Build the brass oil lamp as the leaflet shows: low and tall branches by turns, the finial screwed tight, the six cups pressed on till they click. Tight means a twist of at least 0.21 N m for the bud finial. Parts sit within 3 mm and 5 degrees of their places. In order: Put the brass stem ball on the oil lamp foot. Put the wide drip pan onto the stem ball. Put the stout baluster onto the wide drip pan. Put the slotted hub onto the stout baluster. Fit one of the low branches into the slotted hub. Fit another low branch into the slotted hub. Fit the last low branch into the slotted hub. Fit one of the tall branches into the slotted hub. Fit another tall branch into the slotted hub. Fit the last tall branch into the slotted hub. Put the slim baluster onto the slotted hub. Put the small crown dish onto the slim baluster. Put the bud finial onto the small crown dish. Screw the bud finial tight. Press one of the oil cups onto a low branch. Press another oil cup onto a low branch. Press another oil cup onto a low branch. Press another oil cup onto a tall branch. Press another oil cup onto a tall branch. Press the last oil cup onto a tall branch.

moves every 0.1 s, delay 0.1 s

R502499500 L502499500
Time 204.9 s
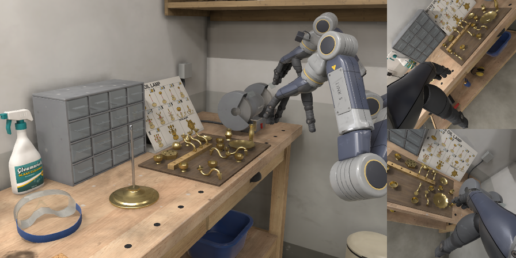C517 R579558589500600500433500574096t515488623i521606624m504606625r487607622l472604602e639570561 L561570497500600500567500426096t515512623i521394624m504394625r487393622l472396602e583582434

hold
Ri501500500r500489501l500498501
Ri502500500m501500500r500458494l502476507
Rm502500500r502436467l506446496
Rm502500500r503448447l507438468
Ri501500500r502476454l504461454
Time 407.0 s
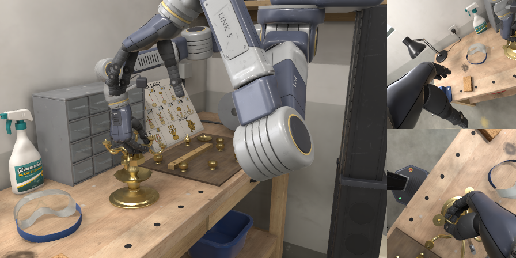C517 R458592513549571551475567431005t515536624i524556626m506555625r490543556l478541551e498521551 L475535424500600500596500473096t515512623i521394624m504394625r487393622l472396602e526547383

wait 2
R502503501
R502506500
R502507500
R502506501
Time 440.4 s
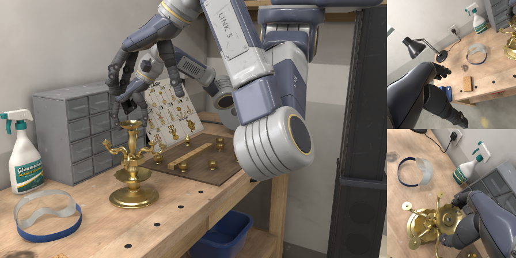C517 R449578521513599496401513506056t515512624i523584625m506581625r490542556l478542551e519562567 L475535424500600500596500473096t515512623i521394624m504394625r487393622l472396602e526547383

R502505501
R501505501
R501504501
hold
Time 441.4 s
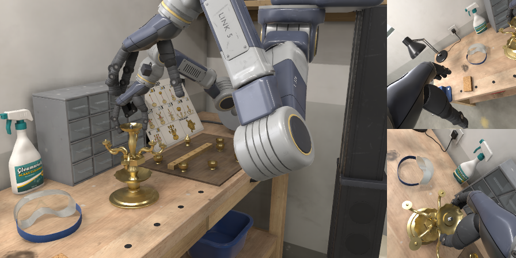C517 R449580521513599496401513506057t515512624i524586626m506581625r490542556l478542551e521564567 L475535424500600500596500473096t515512623i521394624m504394625r487393622l472396602e526547383

Rt500496500i500503500m500505500
R501498501t500491500i500508500m500508500r500499502l500499501
R500490501t500491500i500508500m500509500r500497503l500500503
R499483501i500504500m500507500r500498506l500499504
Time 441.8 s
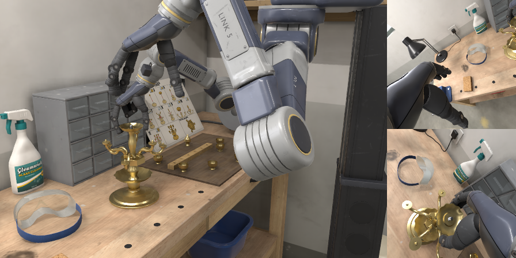C517 R449580521513599496401513506070t515505624i524592626m506588625r490542557l478541552e520563567 L475535424500600500596500473096t515512623i521394624m504394625r487393622l472396602e526547383

R499482501r500499504
R500485501i500499500r500500503l501498505
R501491501r500500502l501498503
Rr500500502l501499503
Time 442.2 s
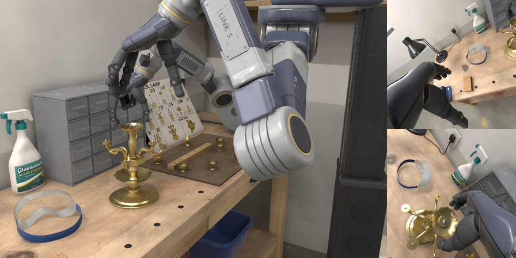C517 R448573521513599496401513506078t515500624i524594625m506593625r490540562l478540557e517560567 L475535424500600500596500473096t515512623i521394624m504394625r487393622l472396602e526547383

Rr500500502
Rr500500502l500500502
R501499502t500506500i500496500m500495500r500500503
R501498507t500513500i500488500m500488500r500500502
R503497516t500513500m500488500
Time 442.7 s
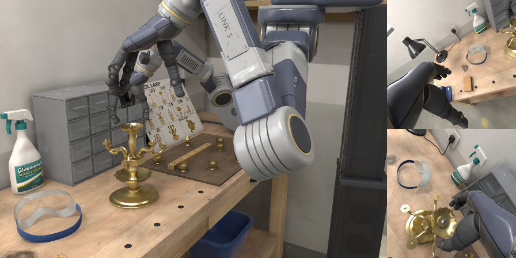C517 R448572522513599496401513506068t515505624i524589626m506588625r490540566l478539560e517560567 L475535424500600500596500473096t515512623i521394624m504394625r487393622l472396602e526547383

R506500528t500512500i500489500m500488500e510504516
R510505539t500501500i500499500m500499500e517508521
R514509548500500501500t500505500i500498500m500498500r500501498l501500498e526514522
R517512553501501502500t500503500i500495500m500497500r500501500l501500500e532518521
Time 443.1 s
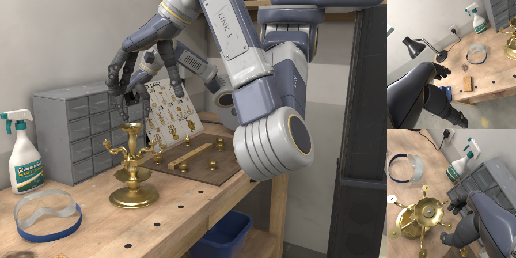C517 R451574538512599496401512506051t515514624i524581626m506580625r490540566l479539560e525564576 L475535424500600500596500473096t515512623i521394624m504394625r487393622l472396602e526547383

R519514554i500495500
R520515554501500501500t500499500i500499500m500500501r500500501
R520515554500500502500t500505500i500498500m500498500l500500499
R520516554500501502500t500501500i500499500m500499500l499500500
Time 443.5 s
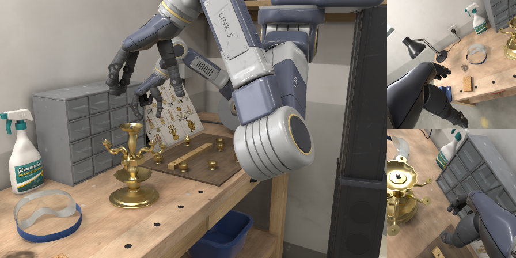C517 R459581562509600497401509507045t515517624i524577626m506577626r490541566l479539560e541572582 L475535424500600500596500473096t515512623i521394624m504394625r487393622l472396602e526547383

R520517553501501501500t500503500i500497500m500497500l500500499
R519517553501501501500t500499500i500499500m500499500l500500501e530509503
R519518553501501502500e528507502
R520518553501501502500e525507500
